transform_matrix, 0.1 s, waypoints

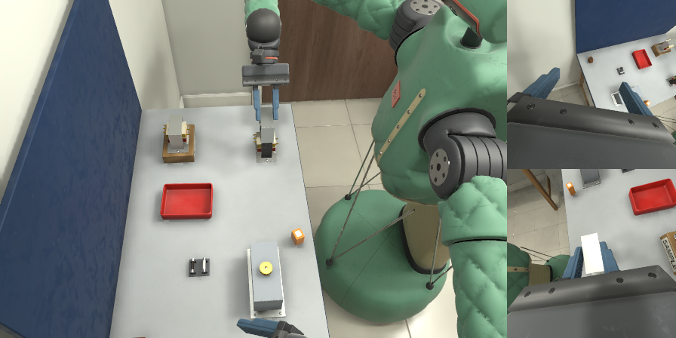R 490 47 126, -6 71 -70, 100 8 0, 31. L 544 658 309, 65 -31 -69, -42 -91 0, 110. Camera 510 755 852, 1 -60 -80, -100 -2 0
right matrix: -0.055 0.997 -0.058 0.490 0.699 0.080 0.711 0.047 0.713 -0.002 -0.701 0.126; gripper: 0.031
left matrix: 0.630 -0.425 0.651 0.544 -0.294 -0.905 -0.307 0.658 0.719 0.002 -0.695 0.309; gripper: 0.110

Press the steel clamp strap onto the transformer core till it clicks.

right matrix: -0.054 0.997 -0.055 0.490 0.698 0.077 0.712 0.048 0.714 0.000 -0.700 0.118; gripper: 0.019
left matrix: 0.623 -0.424 0.657 0.544 -0.293 -0.906 -0.307 0.658 0.725 -0.001 -0.689 0.309
